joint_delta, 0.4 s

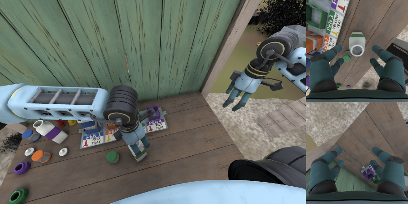R joints -33 78 48 123 -90 107 69, 344 -411 240, 0 1 -100, -73 68 0, 67, tips 19 -42 131, 19 42 131, -19 42 131, -19 -42 131. L joints 92 22 -92 127 -89 88 -50, 288 11 188, 0 0 -100, -90 -44 0, 67, tips 18 42 131, 19 -42 131, -19 -42 131, -19 41 131. Torso joints 701. Base. Camera 126 -20 614, 60 -14 -79, -24 -97 0

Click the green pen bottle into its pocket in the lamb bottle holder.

R500500500500500500500501t500499500i500500500m500500500r500500500 L441492416483394446500501t500500500i500499500m500500500r500500500 B500500500
